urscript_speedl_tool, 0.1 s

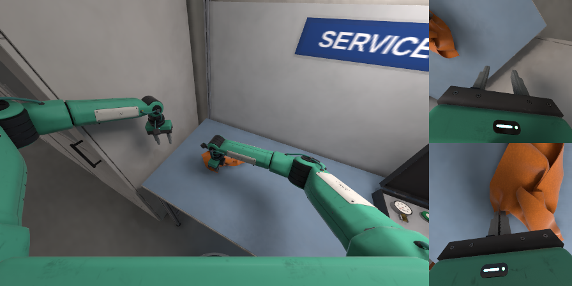R 13 704 469, 1 100 0, 46 0 89, 2. L -259 530 522, 0 100 0, -99 0 -11, 48. Base. Head 0 46. Camera 722, 0 72 69, 100 0 0

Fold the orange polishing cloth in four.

speedl(in_tool([-0.051, -0.028, -0.081, 0.00, 0.01, 0.09]), a=5) # right
rq_move(254) # right
speedl(in_tool([0.000, 0.000, 0.000, 0.00, 0.00, 0.00]), a=5) # left
rq_move(143) # left
set_base([0.000, 0.000, 0.00])
set_head([0.00, 0.00])
